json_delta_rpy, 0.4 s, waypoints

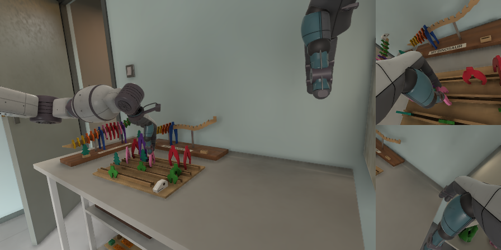R 518 -620 326, 0 0 -100, 100 0 0, 119, tips 21 -14 152, 30 130 154, 6 130 155. L 699 -39 94, 0 0 -100, -90 -43 0, 1, tips 21 -43 153, 24 -74 155, 9 -54 84. Base. Camera 90 -601 338, 84 51 -18, 51 -86 -6

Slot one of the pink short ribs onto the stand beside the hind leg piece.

{"right": {"position": {"x": -0.2, "y": -0.1, "z": 0.1}}, "left": {"position": {"x": 48.9, "y": 9.7, "z": 62.8}, "rotation": {"roll": 0.5, "pitch": 0.1, "yaw": -0.5}, "grip": 0.00, "thumb": {"thumb_x": 0.5, "thumb_y": -6.9, "thumb_z": -1.9}, "index": {"index_x": 1.1, "index_y": 6.6, "index_z": -2.2}, "middle": {"middle_x": 0.0, "middle_y": -0.1, "middle_z": -4.6}}}
